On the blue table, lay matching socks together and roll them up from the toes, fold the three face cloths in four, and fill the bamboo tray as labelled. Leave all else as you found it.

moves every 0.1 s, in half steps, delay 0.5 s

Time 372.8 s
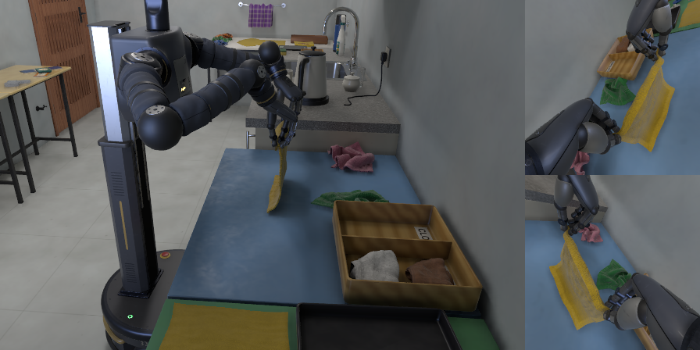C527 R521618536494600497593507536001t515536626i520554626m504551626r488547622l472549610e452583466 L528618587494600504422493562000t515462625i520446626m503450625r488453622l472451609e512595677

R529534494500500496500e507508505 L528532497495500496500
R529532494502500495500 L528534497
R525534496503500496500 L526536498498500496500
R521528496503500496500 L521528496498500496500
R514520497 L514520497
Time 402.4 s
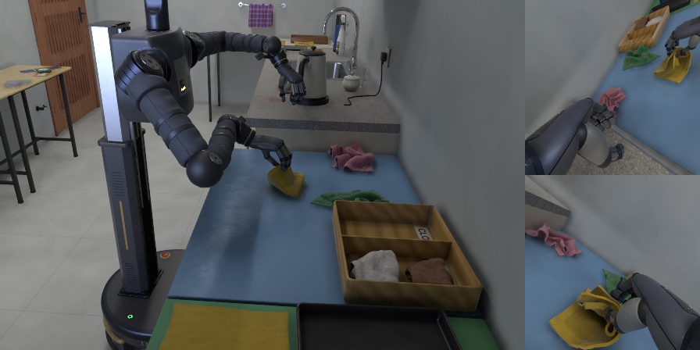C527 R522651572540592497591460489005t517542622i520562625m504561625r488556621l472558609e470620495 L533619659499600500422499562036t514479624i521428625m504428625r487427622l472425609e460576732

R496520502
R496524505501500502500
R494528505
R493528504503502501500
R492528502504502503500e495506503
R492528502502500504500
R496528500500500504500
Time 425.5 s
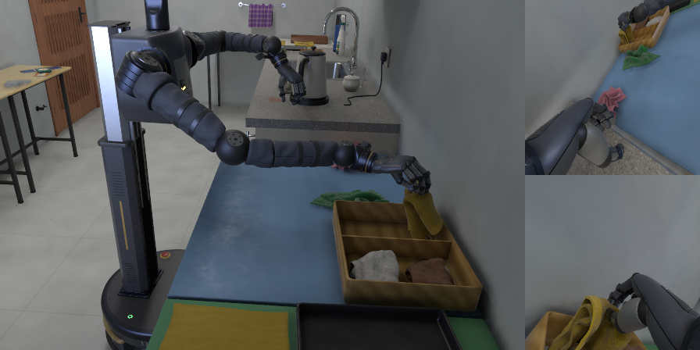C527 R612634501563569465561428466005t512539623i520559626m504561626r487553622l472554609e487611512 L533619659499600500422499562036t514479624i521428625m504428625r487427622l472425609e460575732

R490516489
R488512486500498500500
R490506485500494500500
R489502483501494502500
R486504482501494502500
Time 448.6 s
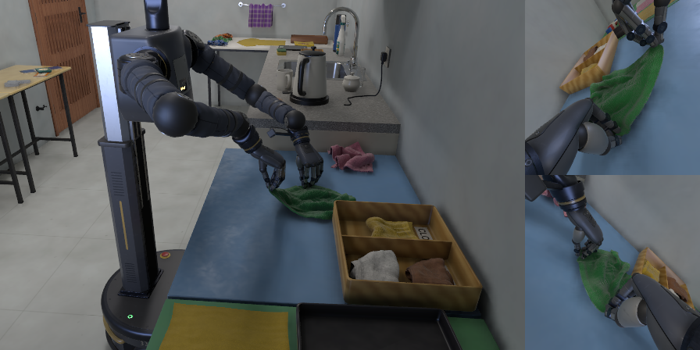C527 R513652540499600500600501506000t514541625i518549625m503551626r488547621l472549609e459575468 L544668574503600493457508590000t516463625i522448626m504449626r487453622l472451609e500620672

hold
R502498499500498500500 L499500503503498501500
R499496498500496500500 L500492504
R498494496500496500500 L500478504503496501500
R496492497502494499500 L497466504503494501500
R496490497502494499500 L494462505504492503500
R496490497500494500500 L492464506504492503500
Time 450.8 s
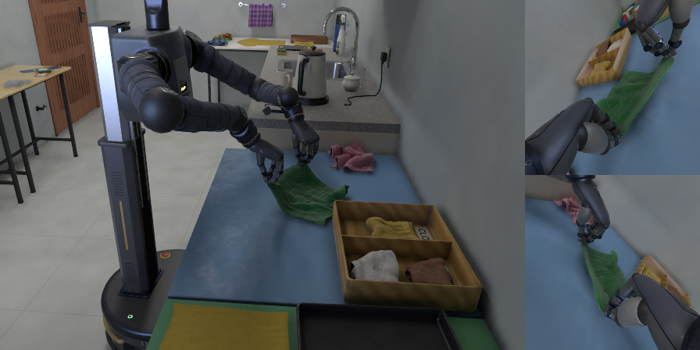C527 R511646539500600500599500517000t514541625i518549625m503551626r488547621l472549609e453572465 L540650580501600499443501582000t514463625i519448626m504449626r487453622l472451609e503614676

R500494500500498500500 L495492503500498500500
R498484501 L491480505500496500500
R496474500500496500500 L487468509500494500500
R496468500499494498500 L483462511503492501500
R496466500500494500500 L480460510503492501500
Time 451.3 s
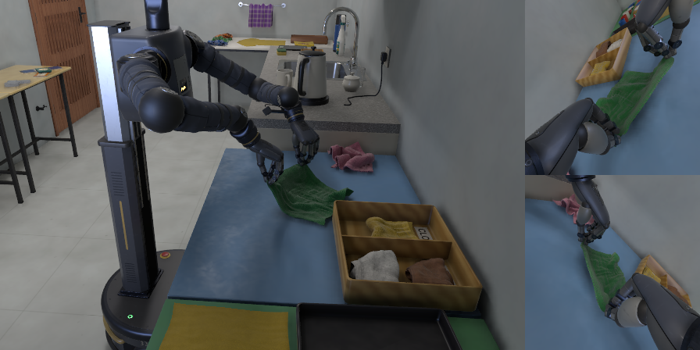C527 R511646539500600500599500517000t514541625i518549625m503551626r488547621l472549609e453572465 L540650580501600499443501582000t514463625i519448626m504449626r487453622l472451609e503614676

R496466500500494500500 L478458509501492502500
R496464500500492500500 L478458509501492502500
R494464501500492500500 L480458510500492500500
R493466499500494500500e485482497 L479460508500492500500
R495464498500494500500e487480497 L478460509501492502500e512480501
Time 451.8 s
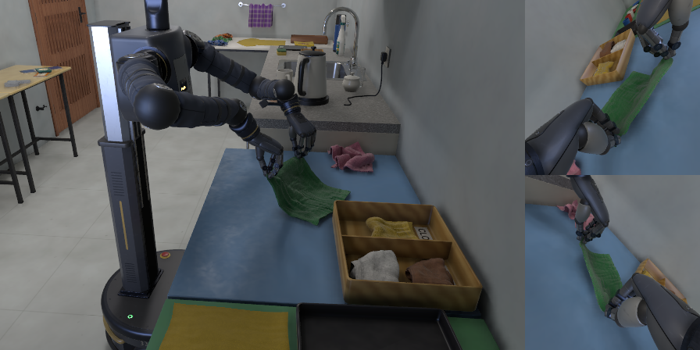C527 R511639539500600500598500521000t514541625i518549625m503551626r488547621l472549609e450569464 L536642582501600500439500579000t514463625i519448626m504449626r487453622l472451609e504612678

R496464500500494500500 L477458507501492502500
R494464501500496500500 L479460506500492500500
R491464500500496500500 L477460507500494500500
R493462499500494500500 L477460507500494500500
R493462499498494501500 L477460507500494500500
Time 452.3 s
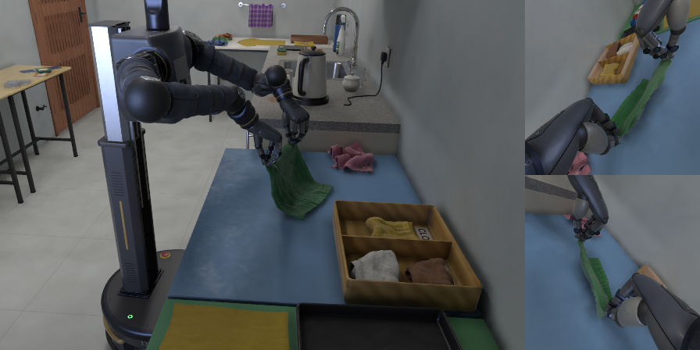C527 R509628539500600500596500527000t514541625i518549625m503551626r488547621l472549609e445565463 L530629585500600500432500573000t514463625i519448626m504449626r487453622l472451609e506608679

R493462499498496501500 L476460506501494502500
R494462501500496500500 L474460506501492502500
R494464501501494502500 L474460506502492499500
R491462500 L473462505502494499500
R491462500500496500500 L473462505500496500500
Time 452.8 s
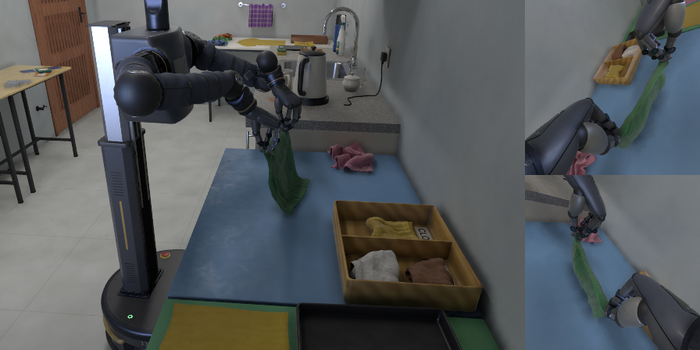C527 R507618538500600500595500532000t514541625i518549625m503551626r488547621l472549609e441562462 L523618587500600500427500569000t513463625i519448626m504449626r487453622l472451609e508604678

R492464502 L471462506500496500500e515464495
R492464502500498500500 L472464507501496502500e517448503
R494470501 L479472506501496502500e513454503
R496480500 L484480504e508468498
R498490501 L491490500e504482500
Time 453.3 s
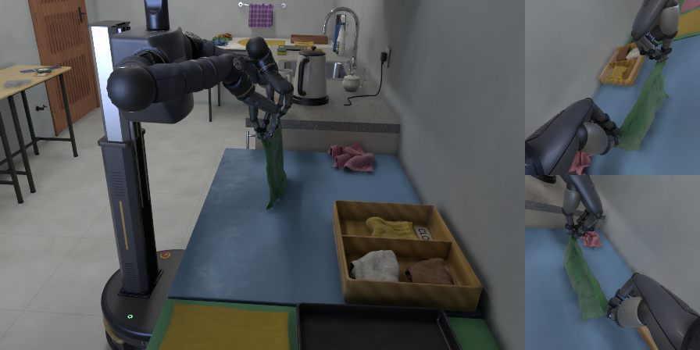C527 R505609539500600500594500535000t515541625i518549625m503551626r488547621l472549609e438560462 L517609588500600500424500565000t513463625i519448626m504449626r487453622l472451609e511599674

hold
hold
L499500503
hold
hold
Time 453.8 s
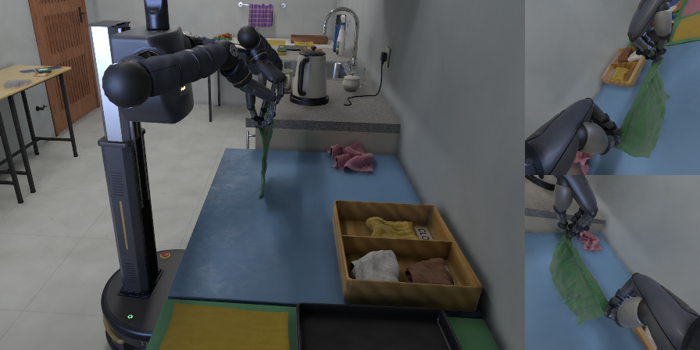C527 R504602539500600500593500536000t515541625i518549625m503551626r488547621l472549609e437558462 L511602589500600500422500563000t513463625i519448626m504449626r487453622l472451609e514589674

hold
hold
L500500500
hold
hold
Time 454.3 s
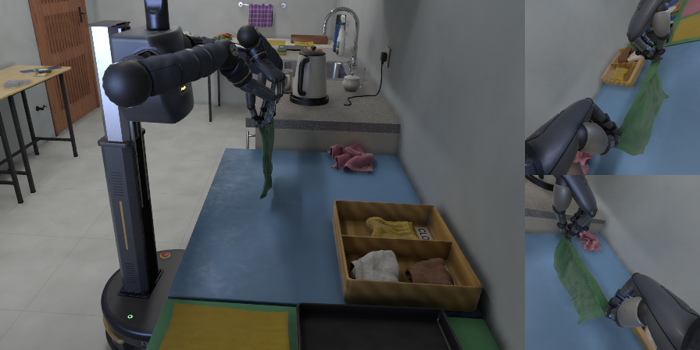C527 R504602539500600500593500536000t515541625i518549625m503551626r488547621l472549609e437558462 L511602589500600500422499563000t513463625i519448626m504449626r487453622l472451609e514589674

hold
hold
hold
hold
hold
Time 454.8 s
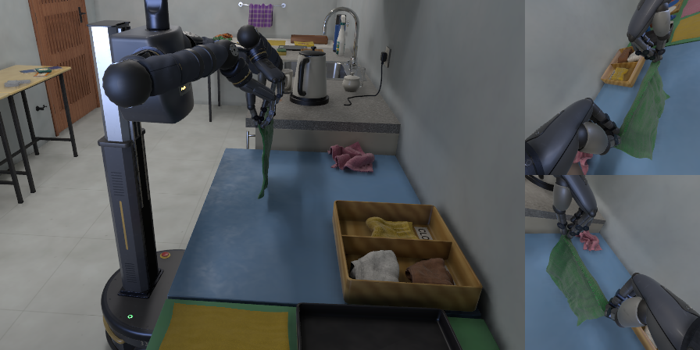C527 R504602539500600500593500536000t515541625i518549625m503551626r488547621l472549609e437558462 L511602589499600500422499563000t513463625i519448626m504449626r487453622l472451609e514589674

hold
hold
hold
hold
hold
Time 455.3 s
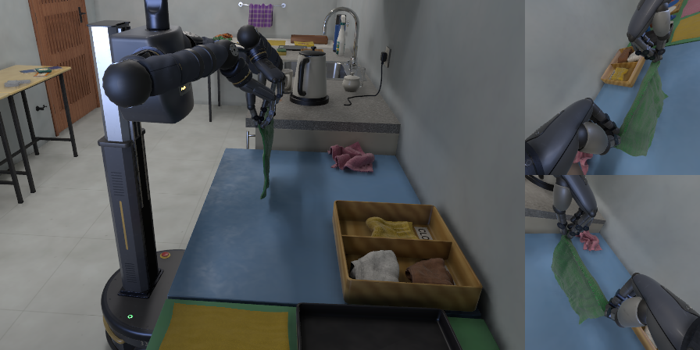C527 R504602539500600500593500536000t515541625i518549625m503551626r488547621l472549609e437558462 L511602589499600500422499563000t513463625i519448626m504449626r487453622l472451609e514589674

hold
hold
hold
hold
hold
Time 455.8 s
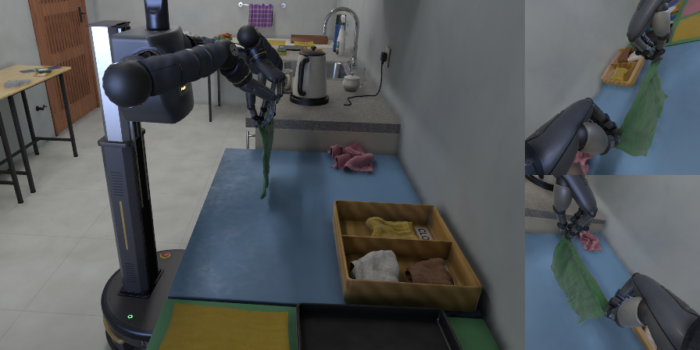C527 R504602539500600500593500536000t515541625i518549625m503551626r488547621l472549609e437558462 L511602589499600500422499563000t513463625i519448626m504449626r487453622l472451609e514589674

hold
hold
hold
hold
hold
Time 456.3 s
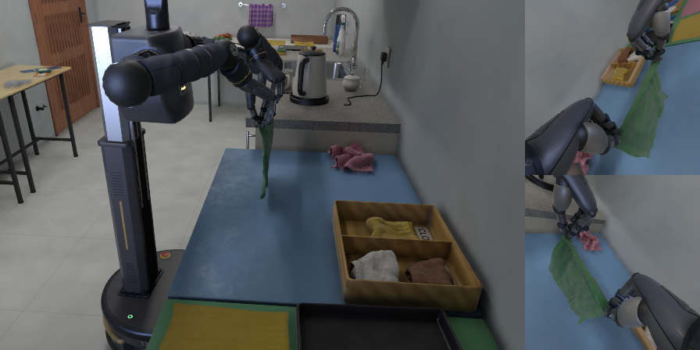C527 R504602539500600500593500536000t515541625i518549625m503551626r488547621l472549609e437558462 L511602589499600500422499563000t513463625i519448626m504449626r487453622l472451609e514589674

hold
hold
hold
hold
hold
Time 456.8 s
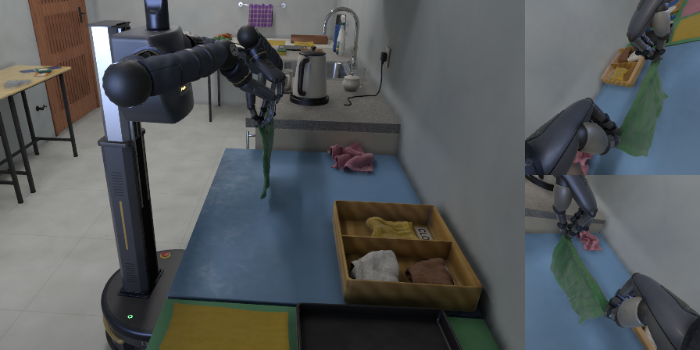C527 R504602539500600500593500536000t515541625i518549625m503551626r488547621l472549609e437558462 L511602589499600500422499563000t513463625i519448626m504449626r487453622l472451609e514589674

hold
hold
hold
hold
hold
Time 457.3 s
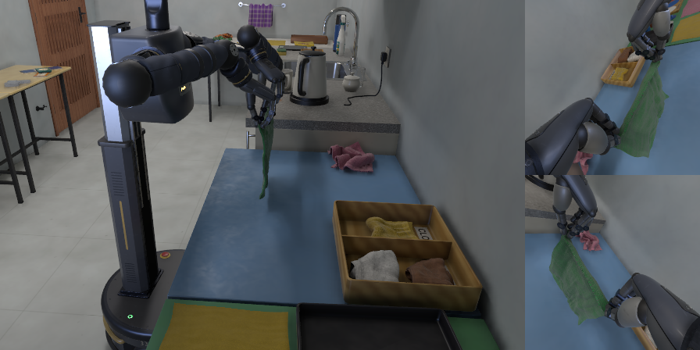C527 R504602539500600500593500536000t515541625i518549625m503551626r488547621l472549609e437558462 L511602589499600500422499563000t513463625i519448626m504449626r487453622l472451609e514589674

hold
hold
hold
R496512500499498503500 L496512500501500502500e500492504
R494524501498498505500 L494524501504500503500e500486513
R494536501497500508500 L495534503505500506500e497496508
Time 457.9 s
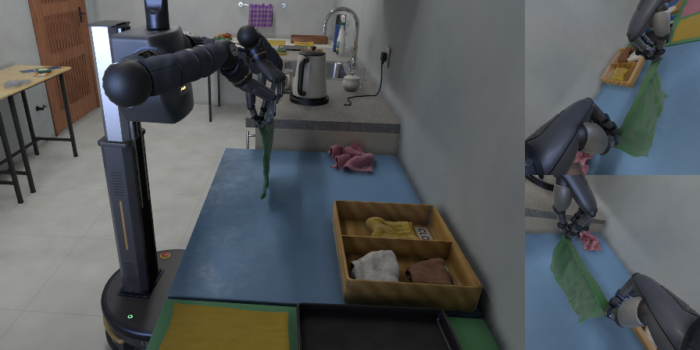C527 R504602539500600500593500536000t515541625i518549625m503551626r488547621l472549609e437558462 L511602589499600500422499563000t513463625i519448626m504449626r487453622l472451609e514589674

R496540500496500509500 L497538504506498508500e496514506
R502534499497500508500 L501536502505498506500e496516502
R511524499498500505500 L511524499505500504500
R525516496e519492506 L525516496
R541512492 L540512495
